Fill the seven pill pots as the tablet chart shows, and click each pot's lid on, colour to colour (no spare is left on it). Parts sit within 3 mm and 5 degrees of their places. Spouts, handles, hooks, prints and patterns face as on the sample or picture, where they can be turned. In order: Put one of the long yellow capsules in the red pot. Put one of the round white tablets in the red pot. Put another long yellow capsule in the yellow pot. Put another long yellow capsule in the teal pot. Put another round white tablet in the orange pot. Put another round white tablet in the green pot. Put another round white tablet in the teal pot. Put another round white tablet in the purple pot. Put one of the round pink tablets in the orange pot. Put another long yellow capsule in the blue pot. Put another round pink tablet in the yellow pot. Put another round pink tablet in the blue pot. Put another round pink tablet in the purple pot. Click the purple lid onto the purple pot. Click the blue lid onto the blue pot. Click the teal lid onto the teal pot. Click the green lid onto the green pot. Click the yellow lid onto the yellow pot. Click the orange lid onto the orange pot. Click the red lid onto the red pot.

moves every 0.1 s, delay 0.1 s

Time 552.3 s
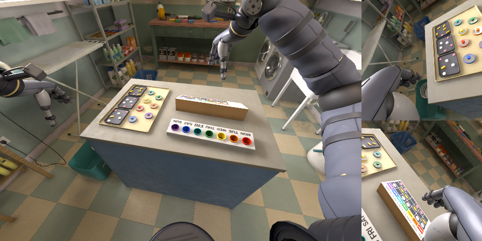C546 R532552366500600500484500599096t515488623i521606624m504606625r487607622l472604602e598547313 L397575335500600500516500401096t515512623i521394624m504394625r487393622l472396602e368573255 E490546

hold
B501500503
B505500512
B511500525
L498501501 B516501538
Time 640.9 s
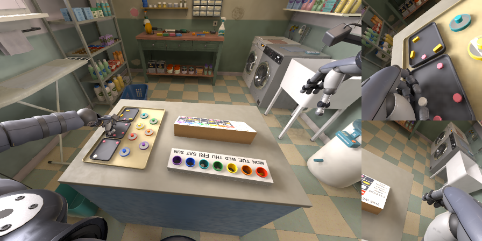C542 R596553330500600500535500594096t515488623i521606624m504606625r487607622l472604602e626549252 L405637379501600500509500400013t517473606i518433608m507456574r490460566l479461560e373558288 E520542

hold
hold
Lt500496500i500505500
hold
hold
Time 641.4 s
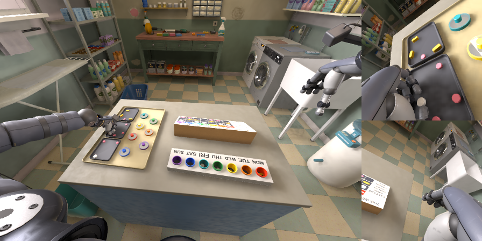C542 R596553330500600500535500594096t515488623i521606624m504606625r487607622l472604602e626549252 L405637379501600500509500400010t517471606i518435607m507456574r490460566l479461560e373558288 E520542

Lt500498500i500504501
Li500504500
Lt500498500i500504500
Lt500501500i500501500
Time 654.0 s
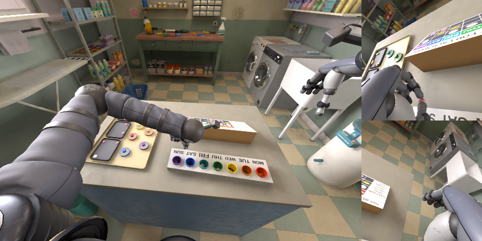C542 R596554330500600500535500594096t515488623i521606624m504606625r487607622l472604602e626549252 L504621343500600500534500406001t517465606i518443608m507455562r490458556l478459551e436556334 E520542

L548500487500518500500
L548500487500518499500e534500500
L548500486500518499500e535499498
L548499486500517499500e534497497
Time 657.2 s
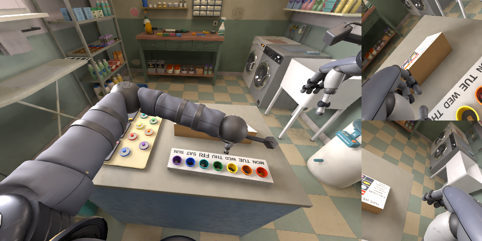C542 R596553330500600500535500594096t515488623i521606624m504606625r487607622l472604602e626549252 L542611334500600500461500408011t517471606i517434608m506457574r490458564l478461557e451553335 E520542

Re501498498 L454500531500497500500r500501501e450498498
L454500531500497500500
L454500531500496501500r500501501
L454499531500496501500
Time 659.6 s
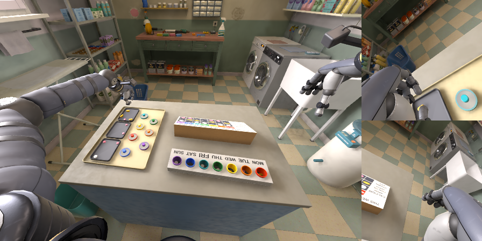C542 R596554330500600500535500594096t515488623i521606624m504606625r487607622l472604602e626549251 L422612417501600499493500400011t517471606i517434608m506457574r490460566l479461559e396556317 E520542

L473532519500497500500
L486541510500497500500
L495538503
L499528501
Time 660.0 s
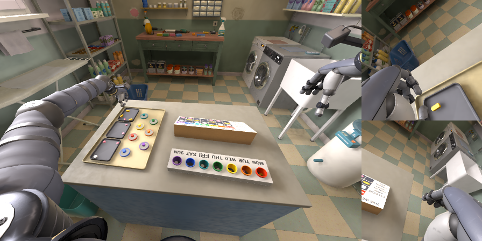C542 R596554330500600500535500594096t515488623i521606624m504606625r487607622l472604602e626549251 L412624423501600499497499400011t517471606i517434608m506457574r490460566l479461559e402562321 E520542

L500515500501500501500
hold
L500500499
hold
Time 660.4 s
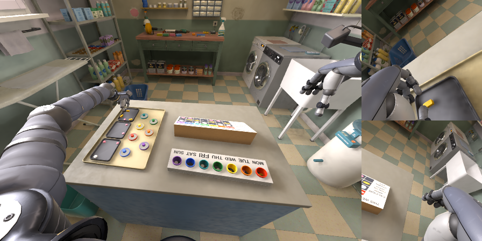C542 R596554330500600500535500594096t515488623i521606624m504606625r487607622l472604602e626549251 L412632424500600500497500400011t517471606i517434608m506457574r490460566l479461559e404566322 E520542

L500501500500499500500
L500506500500495500500e502497503
L500512500500492500500
L500512500500494500500
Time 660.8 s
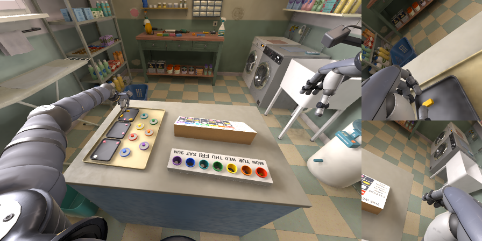C542 R596554330500600500535500594096t515488623i521606624m504606625r487607622l472604602e626548251 L412633423500600500500500400011t517471606i517434608m506457574r490460566l479461559e404565322 E520542

L500511500
L500506500500499500500
hold
hold
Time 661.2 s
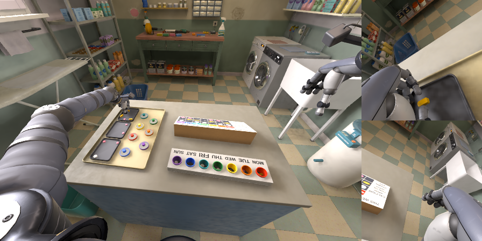C542 R596554330500600500535500594096t515488623i521606624m504606625r487607622l472604602e626548252 L412636424500600501506501400010t517471606i517435608m506457574r490460566l479461559e405566323 E520542

hold
Lt500495500i500505500
hold
hold
L500503499i500504500
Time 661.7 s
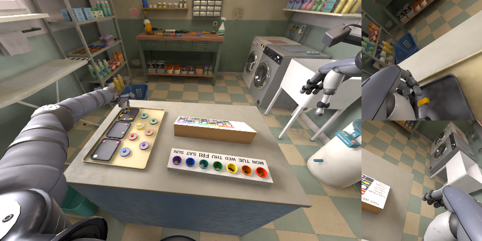C542 R596554330500600500535500594096t515488623i521606624m504606625r487607622l472604602e626548252 L412636424500600501506501400006t517468606i518438607m506457574r490460566l479461559e405566323 E520542

Lt500499500i500504500
Lt500499500i500504500
Lt500498500i500505500
L500503499t500497500
Lt500497500i500505500
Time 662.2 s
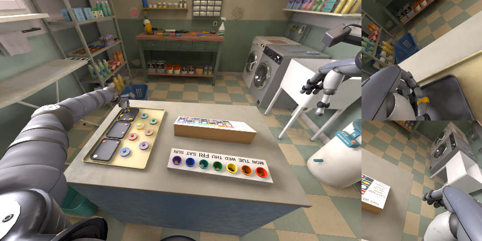C542 R596554330500600500535500594096t515488623i521606624m504606625r487607622l472604602e626548252 L412636424500600501506501400000t517465606i518442608m506457574r490460566l479461559e405566323 E520542

Lt500497500i501505500
Lt500501500i500502499
Lt501498498i501504497m500500498r500500498l500500498
Lm500500497r500500497
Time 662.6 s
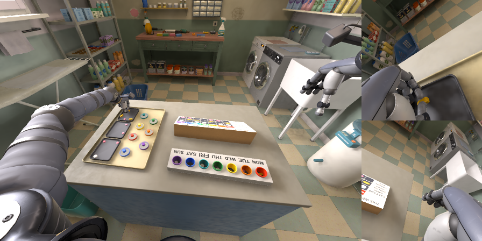C542 R596554330500600500535500594096t515488623i521606624m504606625r487607622l472604602e626548252 L412636424500600501506501400000t517464607i518444609m506457574r490460566l479461559e405566323 E520542

Lt501496498i501504498m500500497l500500497
Lm500500497r500500497
Lm500500497r500500497l501499498
Lm500500497l501499498
L500503497m500500497r500500497l500499498
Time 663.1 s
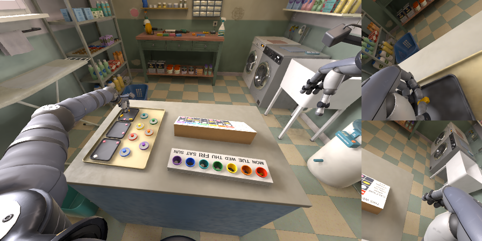C542 R596554330500600500535500594096t515488623i521606624m504606625r487607622l472604602e626548252 L412636424500600501506501400000t518464606i519444608m506457570r490460562l479460556e405566323 E520542

L500502494
L499503493m500500497r500499498l500500498
L498505493
L499506494
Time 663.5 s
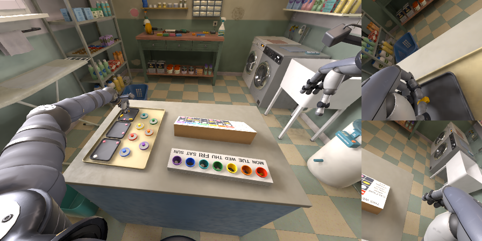C542 R596554330500600500535500594096t515488623i521606624m504606625r487607622l472604602e626548252 L412636422500600500506500400000t518464606i519444608m506457566r491460559l479459554e403566322 E520542

L500507496m500499499r499499499l500499499
hold
L500502499
L499497500
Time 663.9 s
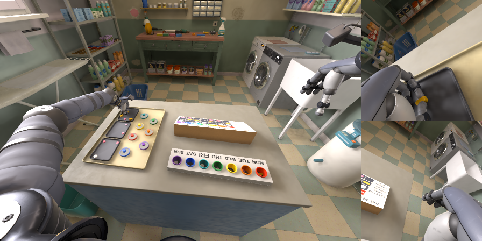C542 R596554330500600500535500594096t515488623i521606624m504606625r487607622l472604602e626548252 L412637421500600500506500400000t518464606i519444608m506456564r490458558l478459552e402566321 E520542

L499492500
L500483500
L501474499
L508470493
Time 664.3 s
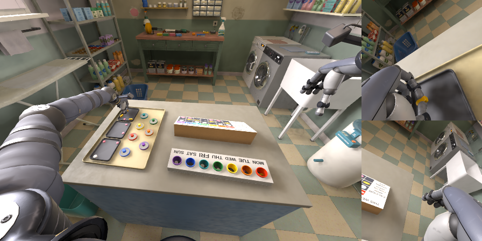C542 R596554330500600500535500594096t515488623i521606624m504606625r487607622l472604602e626548251 L411634421500600500506500400000t518464606i519444608m506456564r490458558l478459552e401564320 E520542

L519471482
L530478473500499500500
L536488466
L540497463500498500500e487493489
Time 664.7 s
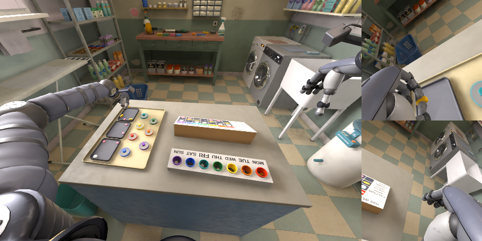C542 R596554330500600500535500594096t515488623i521606624m504606625r487607622l472604602e626548251 L421622412500600501507501400000t518464606i519444608m506456564r490458558l478459552e392557313 E520542

L542500463499498500500e491494491
L542501463499498499500e496496497
L542501463499497499500e499500498
L542500463e502501502
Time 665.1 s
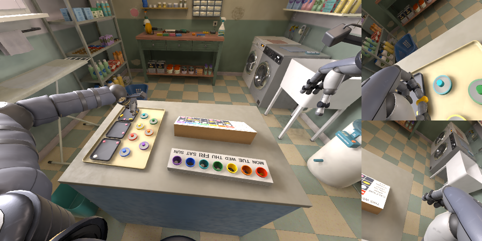C542 R596553330500600500535500594096t515488623i521606624m504606625r487607622l472604602e626548251 L438621396500600501510501401000t518464606i519444608m506456564r490458558l478459552e389556311 E520542

L542500462499498500500e505500505
L542500463499497500500e509500509
L542500463499497500500e513501512
L541500463499497500500e515500514
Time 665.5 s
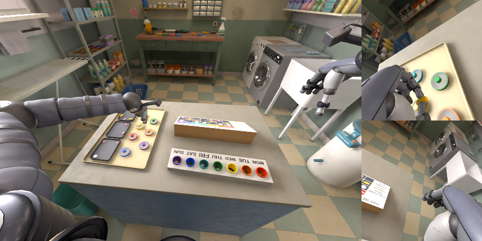C542 R596553330500600500535500594096t515488623i521606624m504606625r487607622l472604602e626548252 L454621382500600500514500401000t518464606i519444608m506456564r490458558l478459552e391556313 E520542

L541500463500497500500
L541500463500497500500
L541500463499497500500
L541501463499498500500
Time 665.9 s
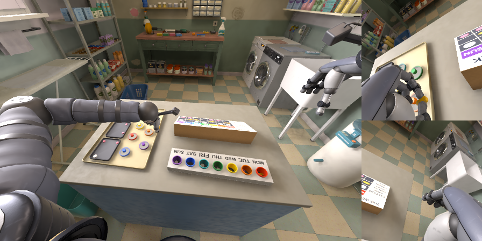C542 R596553330500600500535500594096t515488623i521606624m504606625r487607622l472604602e626548252 L472621365500600501518501402000t518464606i519444608m506456564r490458558l478459552e399556320 E520542

L541501463499498500500e537504521
L541500462500497500500e542503521
Re500502501 L540500461500497500500e547503520
L539500460499498500500
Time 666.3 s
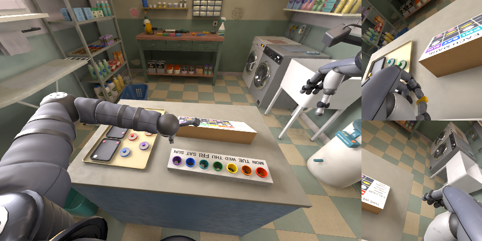C542 R596554330500600500535500594096t515488623i521606624m504606625r487607622l472604602e626548251 L490622349500600501522500403000t518464606i519444608m506456564r490458558l478459552e416559329 E520542

L538500460499498500500e552501514
L533503460500498500500e553492511
L525507462500498500500e551488506
L516512471e537489503
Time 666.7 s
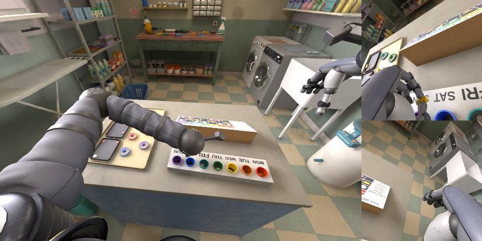C542 R596553330500600500535500594096t515488623i521606624m504606625r487607622l472604602e626548252 L505622331500600500526500403000t518464606i519444608m506456564r490458558l478459552e438558335 E520542

L507517486e522497500
L501515497e507501500
L499508500
hold
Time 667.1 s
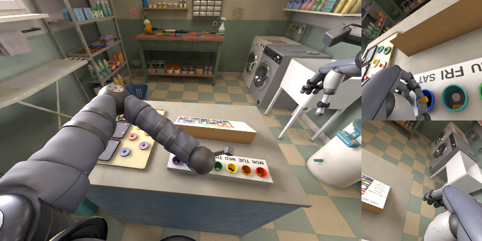C542 R596554330500600500535500594096t515488623i521606624m504606625r487607622l472604602e626549252 L510628323500600500527500404000t518464606i519444608m506456564r490458558l478459552e449557335 E520542

L500500500500499500500
L500499500
hold
Lt500498500i500502499
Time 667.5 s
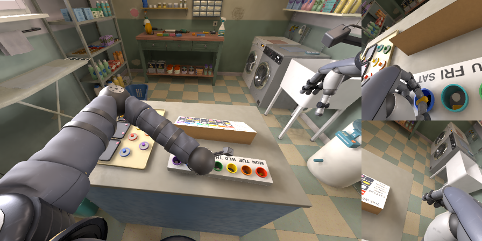C542 R596554330500600500535500594096t515488623i521606624m504606625r487607622l472604602e626549252 L510629324500600500528500404000t518464606i519444608m506456564r490458558l478459552e449557335 E520542

L500499500t500499500i500501500
L500498500t500502500i500498500
L500498500t500503501i500497500
L497494501t500505501i500496500
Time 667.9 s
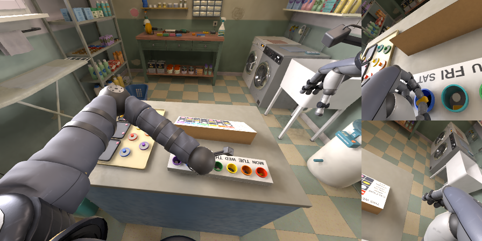C542 R596554330500600500535500594096t515488623i521606624m504606625r487607622l472604602e626549252 L510628323500600500528500404001t518465606i519443609m506456564r490458558l478459552e449557335 E520542

L493486504t500506500i499493500m500500502r500500502l500500502
L482483510500501500500t500504499m500501506r500502503l500502504
L469489517m500501507r500501506l500501503
L459495522500502500500m500500506l501502505e447488492
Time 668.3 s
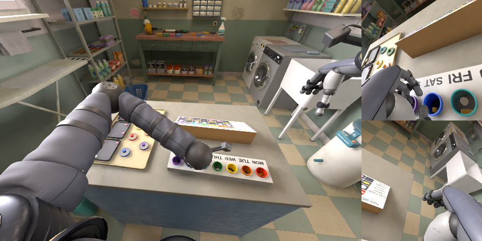C542 R596554330500600500535500594096t515488623i521606624m504606625r487607622l472604602e626549252 L506623326500600500527500404010t518471606i518436608m506456566r490459559l478459554e443554335 E520542

L454498524500503500500m500500504r500500504l501501504e442489486
L453499525500503500500m500500503e438492481
L454500525500503500500r500500502
L454500525500503500500i500500499
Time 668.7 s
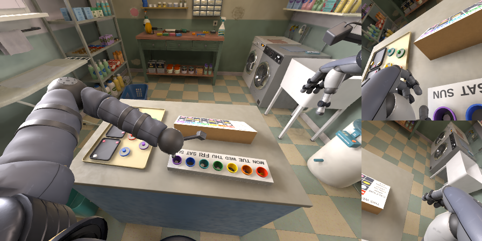C542 R596554330500600500535500594096t515488623i521606624m504606625r487607622l472604602e626549251 L485622337500600500523500403010t518471606i518435608m506457573r490460565l479461559e412550327 E520542

L454500525500503500500
L454500525501503500500
L454500525501503500500
L454500525500503500500
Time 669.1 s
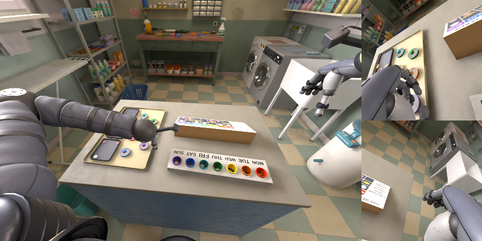C542 R596554330500600500535500594096t515488623i521606624m504606625r487607622l472604602e626549251 L467623347501600500519500402010t518471606i518435607m506457574r490460566l479461559e394551316 E520542

L454500525500503501500
L454500525500503501500
L454500525500503500500
L454500525501503500500
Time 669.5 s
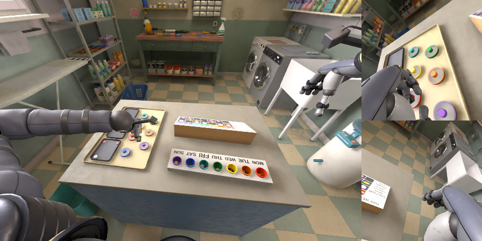C542 R596554330500600500535500594096t515488623i521606624m504606625r487607622l472604602e626549252 L447623358500600499514500401010t518471606i518435607m506457574r490460566l479461559e380553300 E520542

L454500525501503500500
L456504523500503500500
L461511521500503500500
L473518515
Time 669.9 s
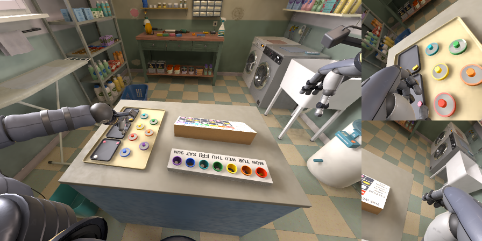C542 R596554330500600500535500594096t515488623i521606624m504606625r487607622l472604602e626549252 L426624370500600500509500400010t518471606i518435607m506457574r490460566l479461559e373555289 E520542

L487522507
L497518502501501500500
L500509500
hold
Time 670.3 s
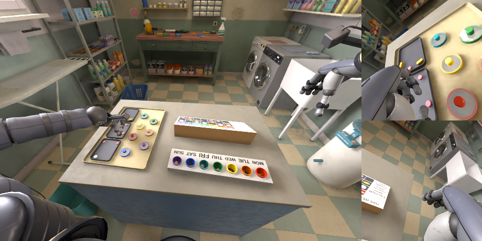C542 R596554330500600500535500594096t515488623i521606624m504606625r487607622l472604602e626549251 L420632373500600500507500400010t518471606i518435607m506457574r490460566l479461559e374556289 E520542

hold
hold
L499503506
L498507512
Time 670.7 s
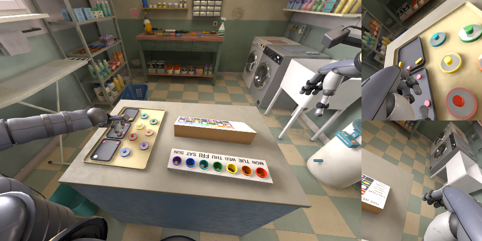C542 R596554330500600500535500594096t515488623i521606624m504606625r487607622l472604602e626549252 L420632374500600500507500400010t518471606i518435607m506457574r490460566l479461559e374556290 E520542

L498512510
L499513505
L500508504
L499502506
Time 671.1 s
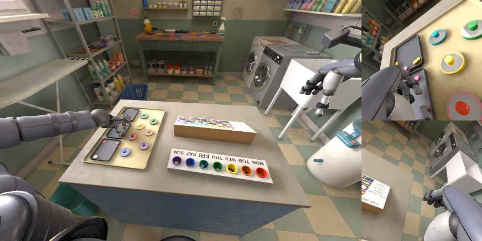C542 R596554330500600500535500594096t515488623i521606624m504606625r487607622l472604602e626549251 L420637377500600500507500400010t518471606i518435607m506457574r490460566l479461559e376556293 E520542

L498501508
L499499509t500500501
L500493505500502500500
L500486500500506500500
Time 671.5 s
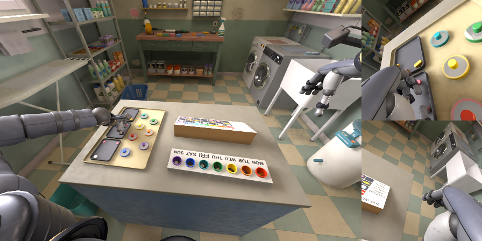C542 R596554330500600500535500594096t515488623i521606624m504606625r487607622l472604602e626549251 L419637380500600500507500400010t518471606i518435607m506457574r490460566l479461559e377556295 E520542

L500486494500511500500
L501491490500514500500
L501496493501510500500
hold
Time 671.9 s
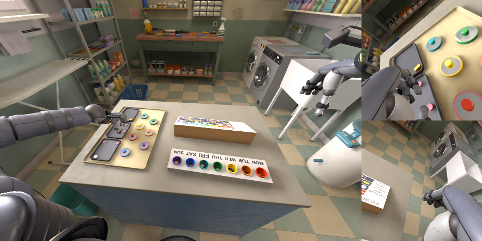C542 R596554330500600500535500594096t515488623i521606624m504606625r487607622l472604602e626549252 L419632378500600501490501401010t518471606i518435607m506457574r490460566l479461559e374556291 E520542

hold
hold
L500509498499505500500
L500517496499509500500
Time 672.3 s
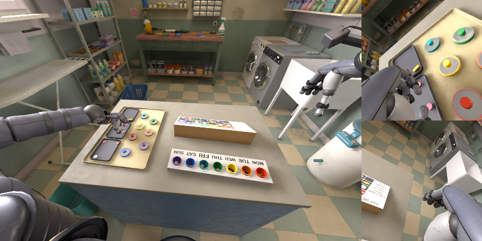C542 R596554330500600500535500594096t515488623i521606624m504606625r487607622l472604602e626549251 L420632378500600501489501401010t518471606i518435607m506457574r490460566l479461559e374556290 E520542

L500517497500506500500
L500512498500502500500
L500506499
hold
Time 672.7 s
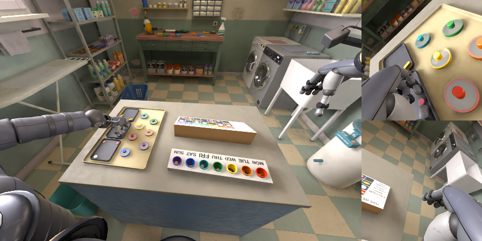C542 R596554330500600500535500594096t515488623i521606624m504606625r487607622l472604602e626549251 L420638377500600500481500402009t518470606i518435607m506457574r490460566l479461559e375556291 E520542

hold
Lt500501500
Lt500497500i500503501
Lt500496500i500504501
Li500504501
Lt500497500i501504500
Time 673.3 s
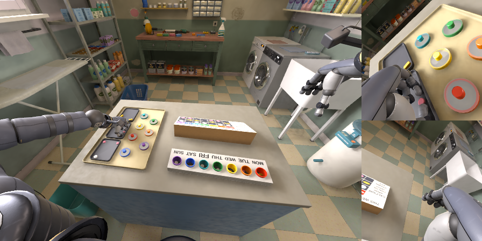C542 R596554330500600500535500594096t515488623i521606624m504606625r487607622l472604602e626549252 L420638377500600500481500402005t518468606i518438607m506457574r490460566l479461559e375557292 E520542

Li501505500
Lt500498500
Lt500501500i499500500
Lt500500499i500501499m500500499
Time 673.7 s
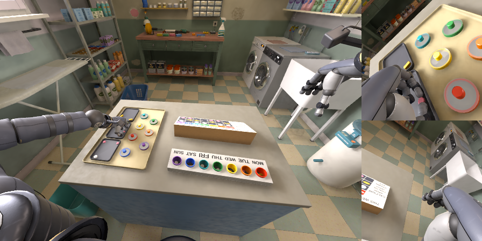C542 R596554330500600500535500594096t515488623i521606624m504606625r487607622l472604602e626549252 L420638377500600500481500402002t518466606i519441608m506457574r490460566l479461559e375557292 E520542

Lt500498498i500502498m500500497r500500497l500500498
Li500502499l501500497
Lt500497499i500503500m500500497r500500497
Lm500500497r500500497l501499497
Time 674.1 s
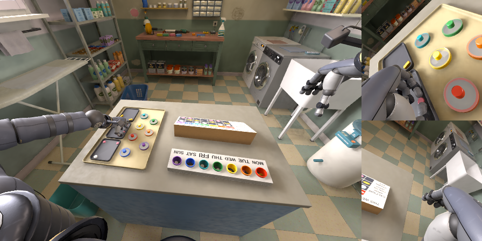C542 R596554330500600500535500594096t515488623i521606624m504606625r487607622l472604602e626549252 L420638377500600500481500402002t518466605i518441606m506457571r490460563l479461557e375557292 E520542

Lm500500497
Lt501497499i501504499m500500497r500500497l500500498
Lm500500497r500499497l500500498
L499501499t501496499m500500497
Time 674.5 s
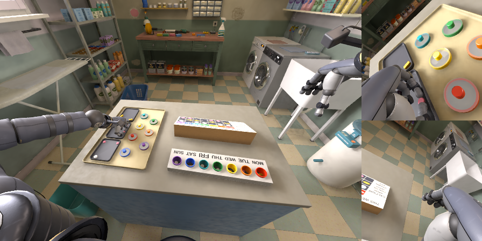C542 R596554330500600500535500594096t515488623i521606624m504606625r487607622l472604602e626549252 L420638377500600500481500402001t518466606i519442607m506457567r490460560l479460554e375557292 E520542

L499498499m500500497r500499498l500499498
L500495500
L500491500t500495498i501505498m500499498r500499498
L500488500
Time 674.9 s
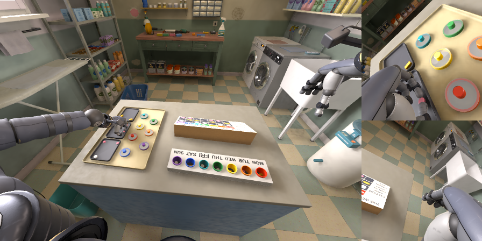C542 R596554330500600500535500594096t515488623i521606624m504606625r487607622l472604602e626549251 L420637377500600500481500402001t518466606i519442608m506457564r490459558l478460552e375556291 E520542

L500480500l500499499
L503473499
L514469495m500499499r499499499
L527469490500501500500
